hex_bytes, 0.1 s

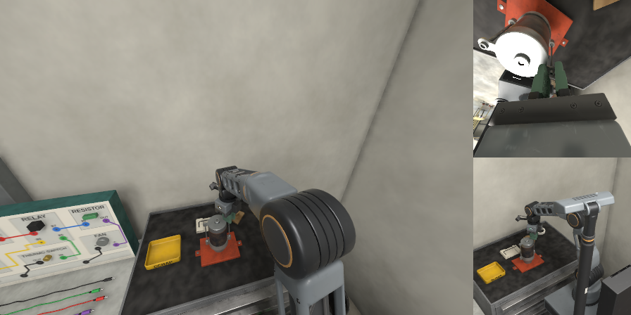R -30 493 448, 0 100 -1, 60 0 80, 13. Base. Camera 673, 0 46 89, 100 0 0

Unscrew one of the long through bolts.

8008008007FB7F6898FF9800800800
